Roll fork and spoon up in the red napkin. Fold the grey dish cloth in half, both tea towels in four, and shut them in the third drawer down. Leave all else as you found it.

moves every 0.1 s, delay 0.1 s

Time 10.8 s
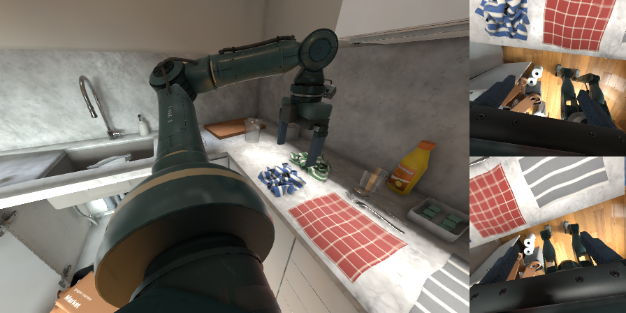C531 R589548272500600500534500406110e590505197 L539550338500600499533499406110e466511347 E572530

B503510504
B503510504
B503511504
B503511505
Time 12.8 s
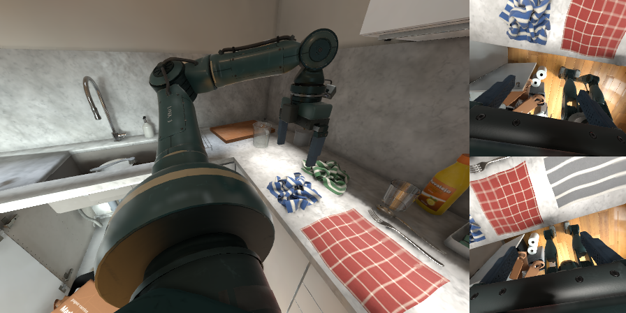C531 R589548272500600500534500406110e590505197 L539550338500600499533499406110e466511347 E572530

B500501501
hold
B501502501
hold
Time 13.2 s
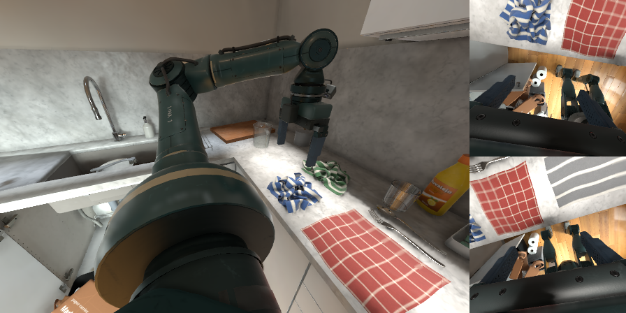C531 R589548272500600500534500406110e590505197 L539550338500600499533500406110e466511347 E572530

B501502501
B501503501
B501503501
B501503501
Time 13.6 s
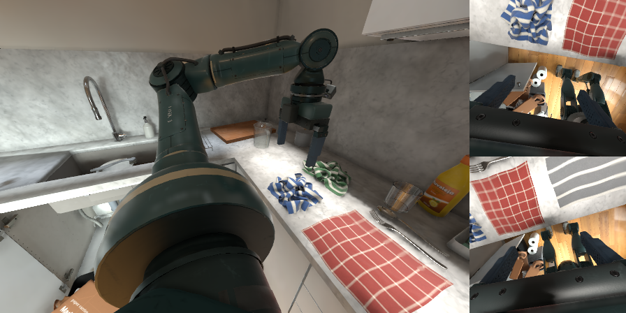C530 R589548272500600500534500406110e590505198 L539550338500600499533500406110e466511347 E572530

B501503502
B501504502
B501504502
B501504501
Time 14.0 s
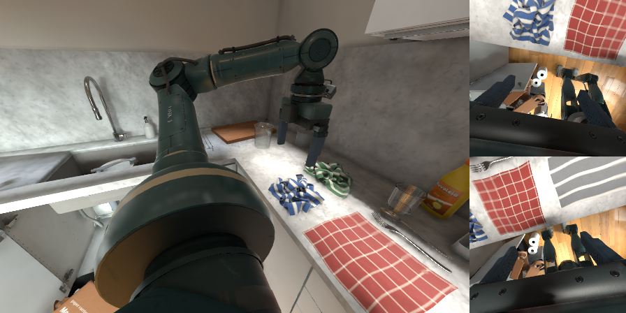C530 R589548272500600500534500406110e590505198 L539550338500600499533500406110e466511347 E572530

B501504502
B502505502
B502505502
B502505502
